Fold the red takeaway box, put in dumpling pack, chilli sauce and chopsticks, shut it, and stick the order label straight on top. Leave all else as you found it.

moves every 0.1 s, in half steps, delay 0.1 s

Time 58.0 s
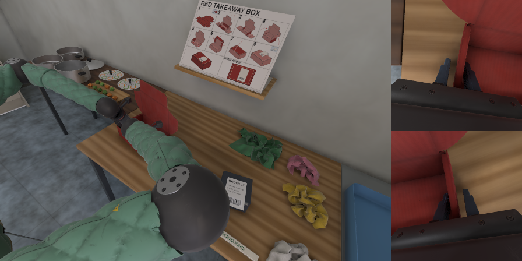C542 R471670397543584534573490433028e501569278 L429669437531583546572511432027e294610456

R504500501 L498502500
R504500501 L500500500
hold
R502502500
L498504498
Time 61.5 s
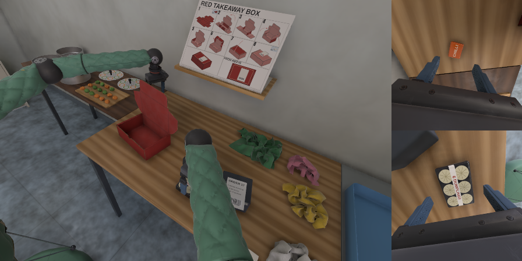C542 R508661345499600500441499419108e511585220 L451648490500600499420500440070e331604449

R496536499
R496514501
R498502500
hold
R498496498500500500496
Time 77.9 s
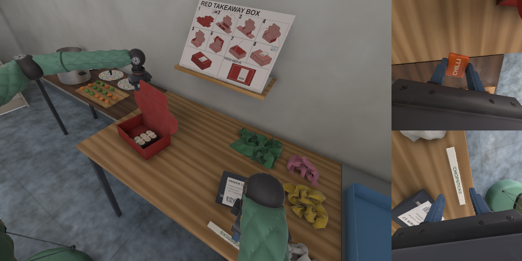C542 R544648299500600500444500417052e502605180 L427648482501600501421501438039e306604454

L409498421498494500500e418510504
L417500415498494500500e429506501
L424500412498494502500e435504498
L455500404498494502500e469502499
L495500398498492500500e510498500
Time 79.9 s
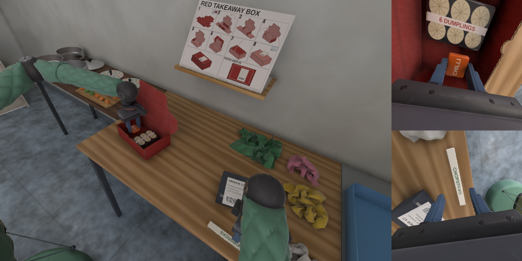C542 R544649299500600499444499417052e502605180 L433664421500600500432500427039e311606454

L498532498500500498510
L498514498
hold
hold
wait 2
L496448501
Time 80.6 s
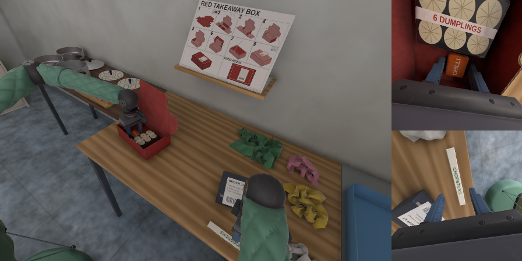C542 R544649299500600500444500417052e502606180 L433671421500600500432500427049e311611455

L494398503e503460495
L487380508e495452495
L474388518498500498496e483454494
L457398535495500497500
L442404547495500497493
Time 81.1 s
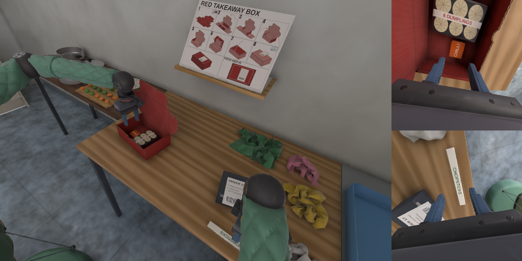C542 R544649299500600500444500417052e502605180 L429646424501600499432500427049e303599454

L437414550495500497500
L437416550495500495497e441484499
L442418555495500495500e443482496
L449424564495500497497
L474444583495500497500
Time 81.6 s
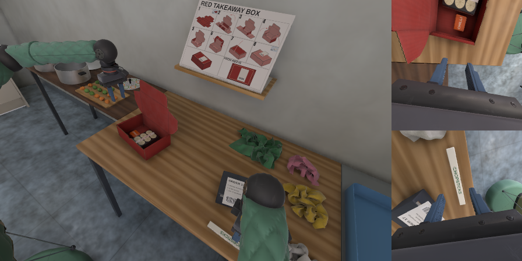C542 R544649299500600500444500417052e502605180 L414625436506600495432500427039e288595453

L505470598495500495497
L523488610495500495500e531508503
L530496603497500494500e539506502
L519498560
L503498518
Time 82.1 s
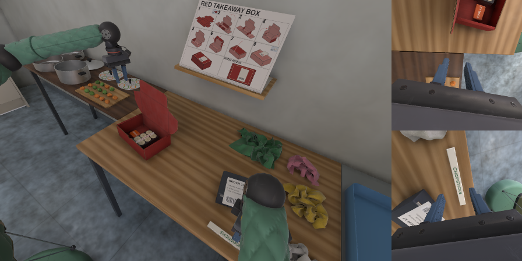C542 R544649299500600499444499417052e502605180 L416617465510599489432499427033e289595453

hold
hold
hold
hold
L500500502
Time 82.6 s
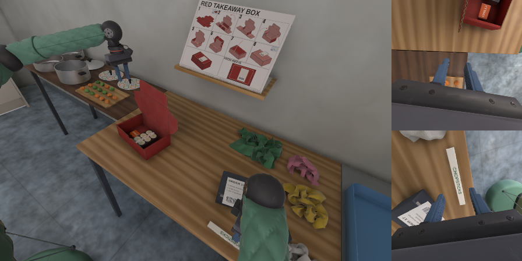C542 R544649299500600500444500417052e502605180 L416617465511599490432500427033e288595453

L500500502
hold
L498498498
hold
hold
R494522499
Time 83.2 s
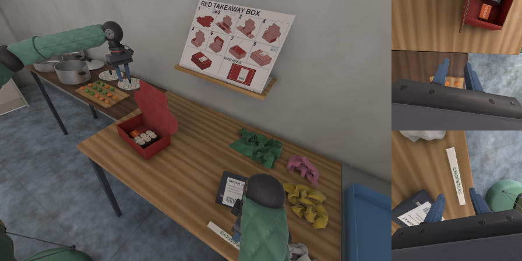C542 R544649299500600500444500417052e502605180 L416617465511599490432500427033e289595453

R492548499500502500500
R492560499
R492558499500502500500e505506507
R494556499e505504509
R496554499e505504509
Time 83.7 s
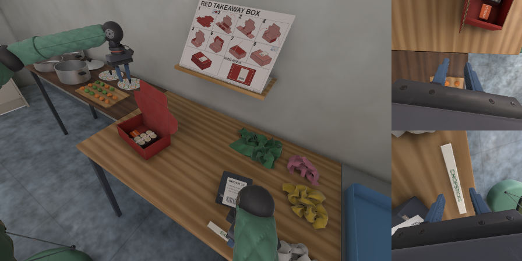C542 R543663299500600499442499418052e502608179 L416617465511599490432500427033e289595453

R498544498
R498530500
R496516501
hold
R498496498
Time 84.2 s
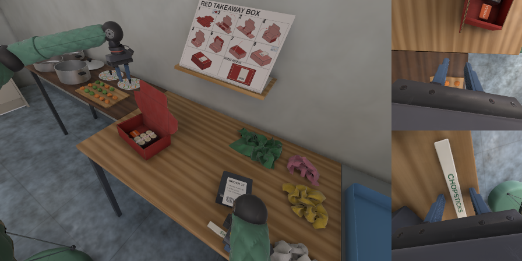C542 R542672299500600499442499418052e503610179 L416617465511599490432500427033e289595453

R498494498500500500496
hold
R498496500
R498498500500500500496
hold
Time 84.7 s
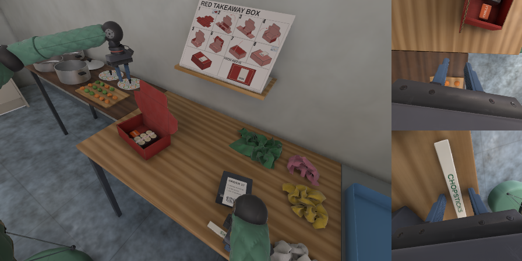C542 R543672299499600499442499418045e503610179 L416617465511599490432500427033e289595453

R498496498500500500496
hold
R498496500502500498496
hold
R496496501500500500496
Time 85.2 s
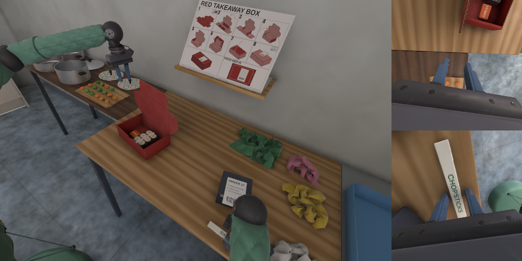C542 R543672299500600500442500418037e502611179 L416617465511599490432500427033e289595453

hold
R498496500500500500496
R498496498
R498496498500500500496
hold
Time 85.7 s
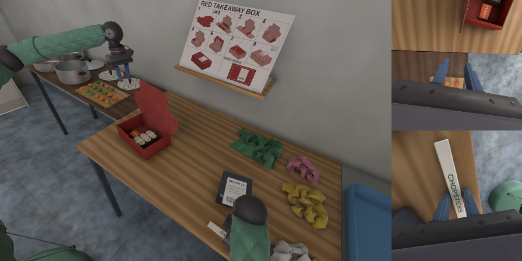C542 R542672299500600500442500418025e502611178 L416617465511599490432500427033e289595453

R496496501500500500496
hold
R498496500500500500496
hold
hold
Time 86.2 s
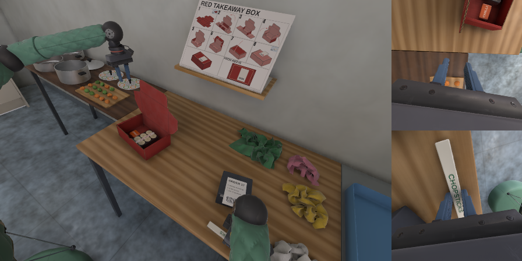C542 R542672299500600500442500418021e502611179 L416617465511599490432500427033e289595453

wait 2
R498446498
R494396503
R480384517e508460527
R465404538498502500500
R445440563
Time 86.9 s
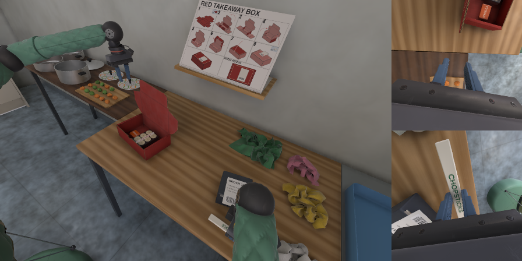C542 R541656300500600500442500418021e502607180 L416617465511599490432500427033e289595453

R429478579500502500500
R422496587500504500500e523456573
R418496589e522452582
R418496589502502500500e521456586
R418498589502504500500e520460592
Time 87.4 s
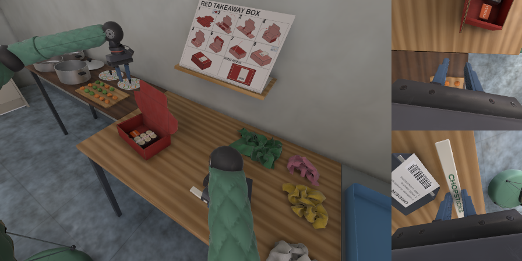C542 R520649324500600499440499420021e508593200 L416617465510599490432500427033e289595453

R422498587e518464592
R420496587502502500500e515466601
R420496589500504500500e512464605
R420498587e507464612
R420498587502504502500e502470609
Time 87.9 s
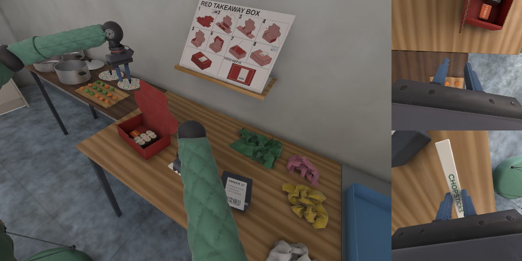C542 R501649346500600499437500422021e511584220 L416617465511599490432500427033e289595453

R422496587e498472609
R422496587502502500500
R422496587500504500500
R420498587e486482619
R420498587502502500500e479482618
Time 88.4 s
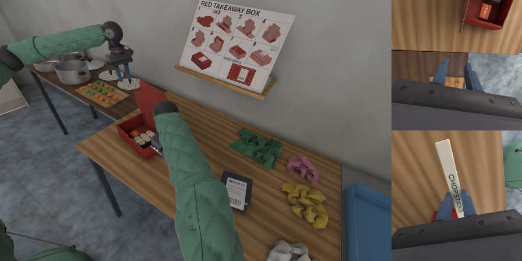C542 R479649370500600499435499424021e509576248 L416617466511599490432500427033e289595453

R422498587502504500500e477486617
R422498587e473492617
R422496587502502500500e467494618
R422498585502504500500e463498615
R424498584e460502611
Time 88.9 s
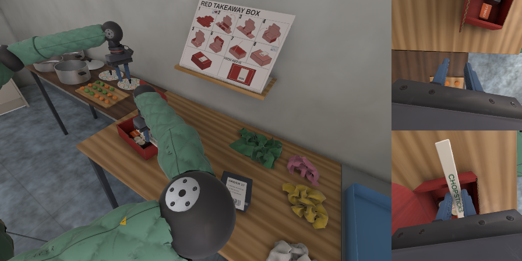C542 R457649394500600499433500426021e501570278 L416617466511599490432500427033e289595453

R429498579500502500500e459506603
R455496547e472508569
R486496512
R501496496502500502500
hold
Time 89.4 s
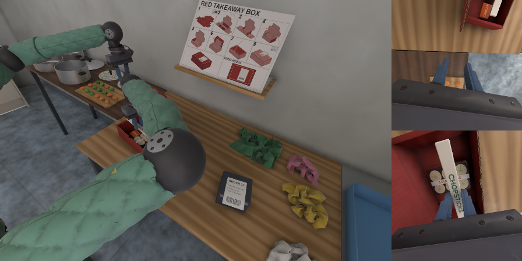C542 R443649411500600499431500427021e493568297 L416618466511599490432500427033e289595453

hold
hold
hold
R501498496
hold
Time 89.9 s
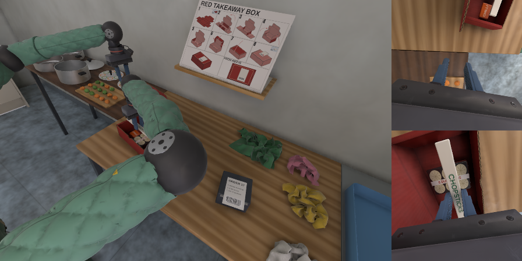C542 R443649411500600499432499427021e493569297 L416617466511599490432500427033e289595453

hold
hold
hold
R502522498
R502546498
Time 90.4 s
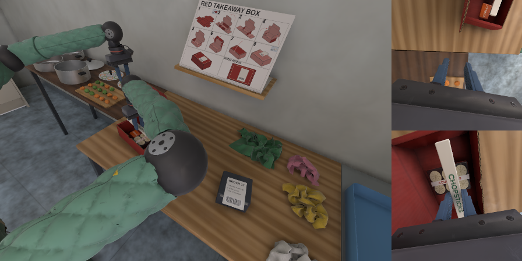C542 R443651410500600499431499427021e493570297 L416617466511599490432500427033e289595453

R500556498
R500554498
R499542496e503526518
R499528496502500500510
R500510498
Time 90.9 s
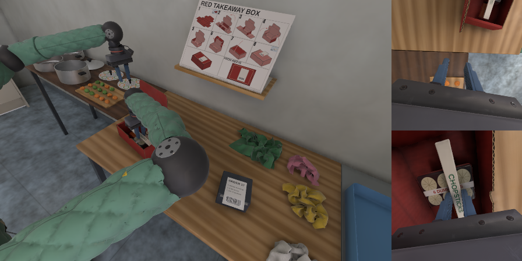C542 R443664410500600499432499427021e495575299 L416617466511599490432500427033e289595453

hold
hold
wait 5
R501496496
hold
hold
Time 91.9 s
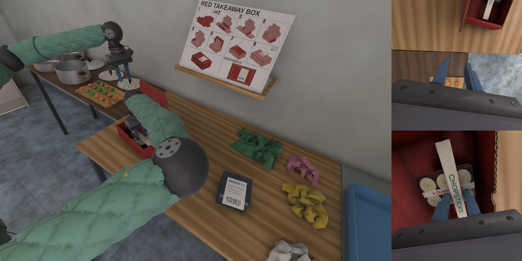C542 R443665410500600500432500427031e495576299 L416617466511599490432500427033e289595453

hold
R501448496
R508400489
R527392468502502502500e505468455
R547408446503502504500e518478433
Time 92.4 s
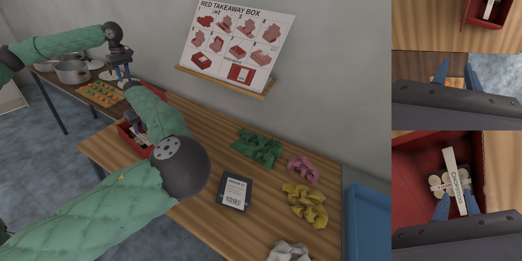C542 R445652409500600500431500427031e495571296 L416617466511599490432500427033e289595453

R561418434503500504500e526490419
R565430432503498506500e528498419 L505498493
R567432431503500506500 L526498474
R566430429503500504500 L549496450
R568430427505500503500 L562498438e566496496
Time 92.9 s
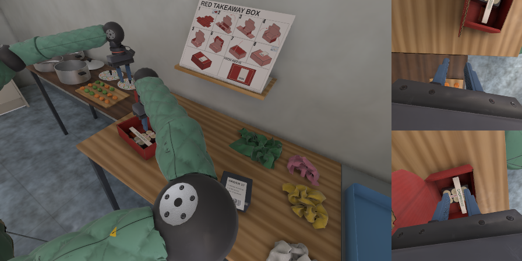C542 R464629389495600504431500427031e503566265 L422617460511599490432500427033e294595453

R568434439505500503500 L556496443e564494494
R572444483503500506500 L533496463e546500497
R570460538503500506503 L508496489e520502499
R561480582505500503500e495510572 Le514506500
R546492594505500503500e491512588 L496500503
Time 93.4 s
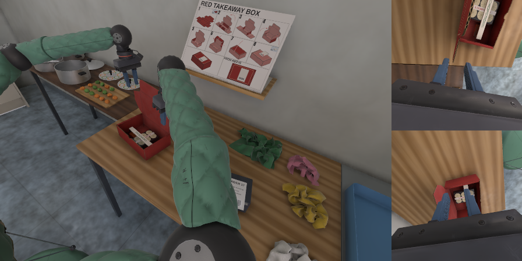C542 R482617388491599508431499427032e505568257 L429617453510599491432500427033e300593452

R525498561
hold
hold
R497496496
hold
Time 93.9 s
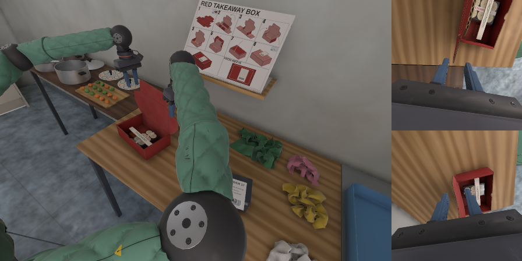C542 R487617398489599509431500427034e503568267 L430617452511599490432500427033e301593453

hold
hold
hold
hold
hold
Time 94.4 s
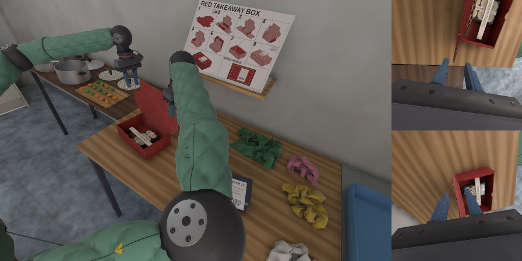C542 R486617399490599509431500427034e503568267 L429617453511599490432500427033e301593453

hold
L500496498
L499494496
hold
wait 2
R501518506500498500500 L502520498500498500500
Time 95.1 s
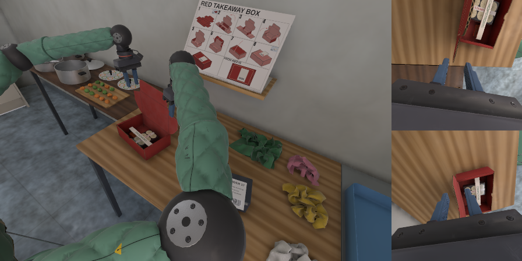C542 R486617399490599509431500427034e503568267 L430617453511599490432500427033e301593453

R502540514500496500500 L504542497500496500500
R500552514 L504552499
R497548509 L503546495
R494538503e503518520 L503536491e510518502
R494524499 L501524494
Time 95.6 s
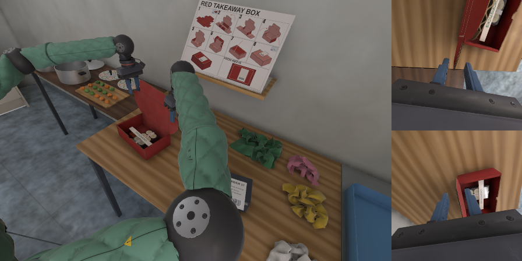C542 R487627402489599509433499426034e505573270 L431628452511599490433500426033e301598454

R495510497 L499508496
hold
L500498498
R500496498500500500466 L500498498500500500467
hold
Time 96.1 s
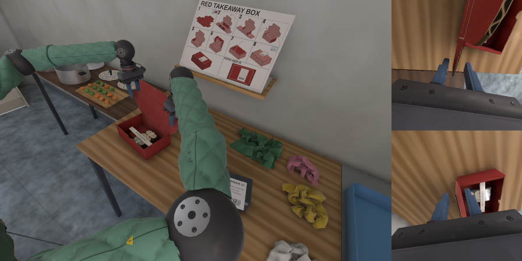C542 R486631402489599509433500426034e505574271 L431631452511599490433500426033e300599454

R498496498
hold
hold
hold
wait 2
R493498493500522500500 L495498491500476500500
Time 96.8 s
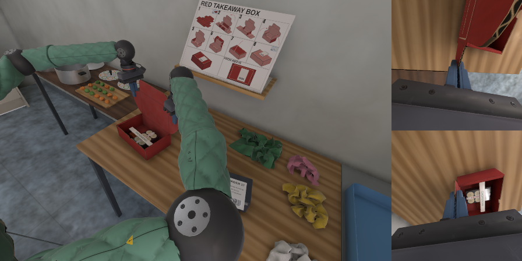C542 R486631402490599509433500426002e505574271 L431631452511599490433500426002e300599454

R486500486500546500500 L489498483500452500500
R480500485500560500500 L489498477500440500500e492494499
R476500487500566500500 L490498475500434500500e498490498
R474500490500570500500 L492498473500430500500e502488498
R471500492500574500500 L496498470500426500500e508488497
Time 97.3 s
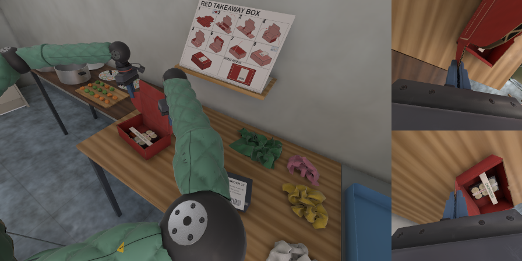C542 R482631399495599513406500466002e503567266 L428631447515599497476500403002e295595454

R469500495500572500500e478464517 L500498470500428500500e511484494
R469500497502572500500e475462522 L501500467502428498500e516482496
R468502501504574497500e472462527 L503500467501426496500e518482495
R468502503506572497500e470462529 L505502467503428493500e521484495
R468502505508570497500e469462533 L507502469503428493500e525486494
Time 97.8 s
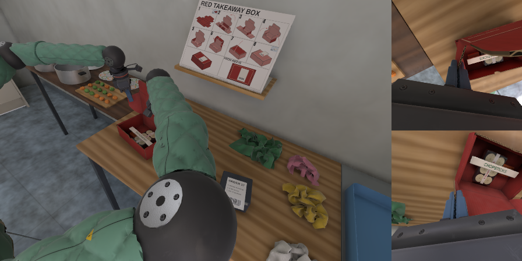C542 R475632398506599516404501528002e497557267 L429632440516598508538501407002e295591452

R473504506510566497500e469464533 L510504470504434489500e528488496
R476508500517546491500e474470518 L502508473510454484500e508496499
R476514489524526484500e480474501 L492514475517474479500e488504502
R477522479531512475500e492486489 L482522474528490472500e470512504
R478530473536504468500e510510486 L478530473535498466500e462520506
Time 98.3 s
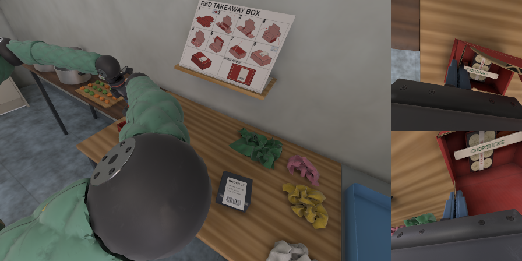C542 R467634399523594524430499571002e489545269 L429634433522594525578499438002e296587451

R480536473537498464500e523530492 L476534475537502466500e465526507
R484538476535496464500e535550505 L481536479540502468500
R487540480535498466500e535554517 L483538482538502468500
R487540484536500468500e525548533 L488538486536500468500
R490538487532500469500e517544544 L488536490534502471500
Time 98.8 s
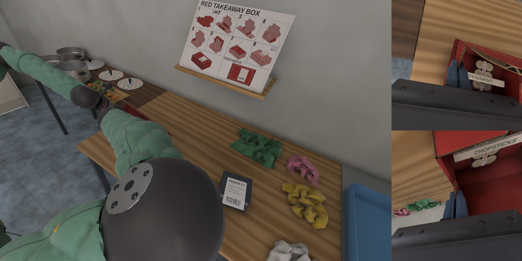C542 R462643393549568554428497570002e494551266 L424644427549568555577496436002e286592453

R493534491528498472500e515544546 L491530491531502475520
R495520493518498483500 L495516493520500485500
hold
hold
L495496493496500503500
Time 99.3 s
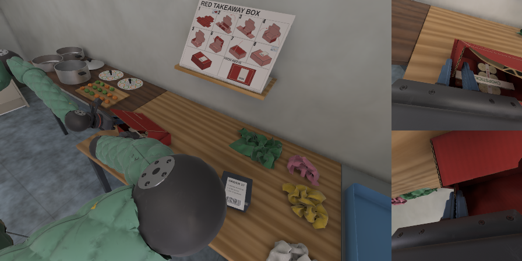C542 R461650391560545566427497568002e496558273 L423650426559545567576497435022e286601454

L474488474482500517500
L453478456470504527514e470464490
L448468477470518517500e413470487
L452466515477532497500e358510483
L455464537480540489514e337538478
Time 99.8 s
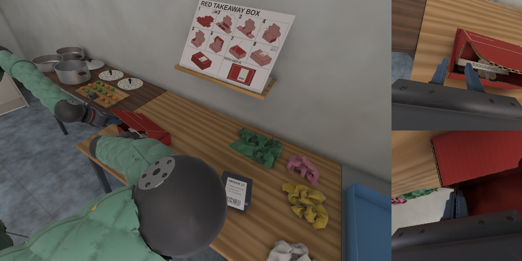C542 R461650391560545566427497568002e496558273 L415647420556562555573495431036e276595452

L477462546476548485500e360538470
L505458550472552486514
L533460548474548488500e463530493
L553466543476542489500e514538512
L562480535476542491514e544548522
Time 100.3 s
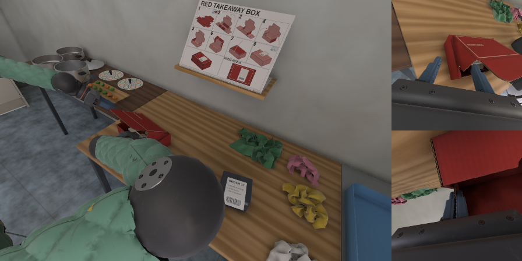C542 R460650391560546566427497568002e497558273 L412637432578562510536470412064e246603447

L564494525477542493500
L567506516475542496513
L575522503473546498500
L587540489470550500504
L588550469474540500500e633572521
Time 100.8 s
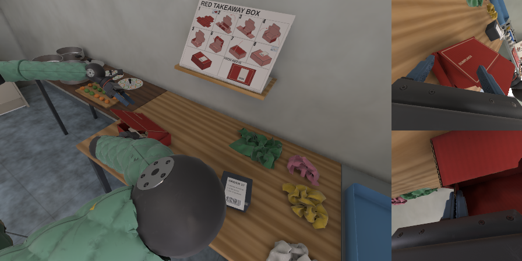C542 R461650391560545566427497568002e496558273 L430637439575556464498448415091e263616453

L579552450484524500500e613550511
L551536450494512499500
L519516467501506496500
L502502484
hold
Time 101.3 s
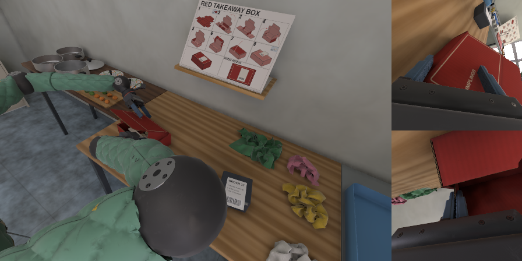C542 R461650391560545566427497568002e496558273 L447649430565549442479438425095e285628457

hold
L500500498502500500500
R502498498500500500520 L499500496
hold
hold
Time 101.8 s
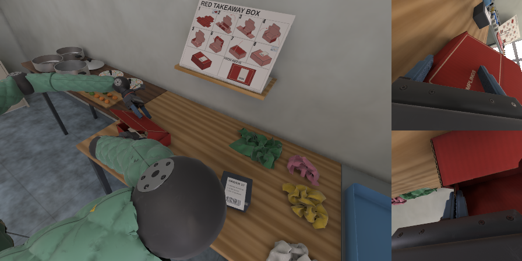C542 R461650391560545566427497568019e496558272 L447649429565549442479438424095e285628457

hold
R497496496
R480490475486502512500e516510483
R460480449470502529514e519508455
R458466436459500538500e526516431
